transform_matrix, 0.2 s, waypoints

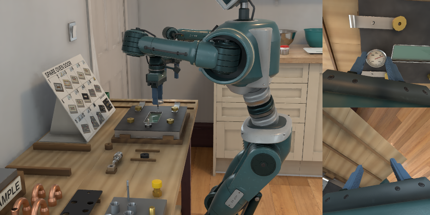R 425 -329 127, 1 0 -100, -44 -90 -1, 70. L 393 -61 86, 0 1 -100, -2 100 1, 48. Base. Camera -224 1559 558, 33 -90 -28, -94 -34 -2
right matrix: 0.896 -0.443 0.008 0.425 -0.443 -0.896 0.002 -0.329 0.006 -0.005 -1.000 0.127; gripper: 0.070
left matrix: -1.000 -0.020 0.001 0.393 -0.020 1.000 0.006 -0.061 -0.001 0.006 -1.000 0.086; gripper: 0.048
base: 0.000 0.000 0.000

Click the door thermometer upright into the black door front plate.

right matrix: 0.896 -0.444 0.007 0.425 -0.444 -0.896 0.003 -0.329 0.006 -0.006 -1.000 0.127
left matrix: -1.000 -0.020 0.002 0.392 -0.020 1.000 0.007 -0.060 -0.002 0.007 -1.000 0.085; gripper: 0.039
